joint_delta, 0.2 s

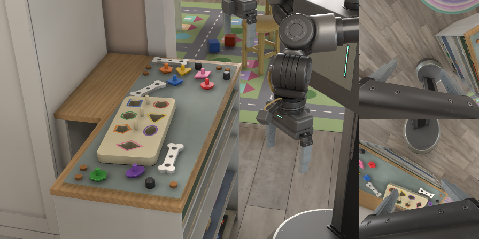R joints 162 17 -123 120 -46 54 -165, 364 -130 348, 0 0 -100, 0 100 0, 110. L joints 137 31 -133 93 -75 38 141, 539 330 260, 0 0 -100, 0 -100 0, 110. Torso joints 640. Base. Camera 1270 1217 1024, -40 -76 -51, -88 48 -4

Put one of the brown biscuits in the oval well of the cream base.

R502502502503500500503500 L503502502505499499503500 B556502544
